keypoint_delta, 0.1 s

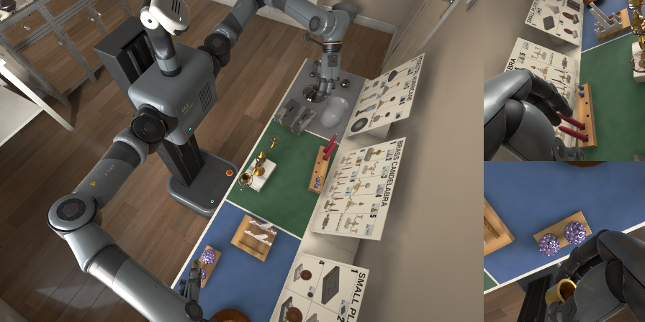R -142 773 19, 4 32 95, -12 94 -32, 21, tips 17 28 123, 25 65 124, 6 66 124, -13 42 57. L 305 673 658, 5 100 3, -4 -3 100, 39, tips 17 -19 124, 26 -74 125, 6 -75 125, -13 -40 66. Base. Camera 996, 0 89 45, 100 0 0

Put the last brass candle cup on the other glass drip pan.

R531504513475505496486478507t501511497i500495499m500495499r500499500 L500500500500500505500500496t500500500i500500500m500500500r500500500
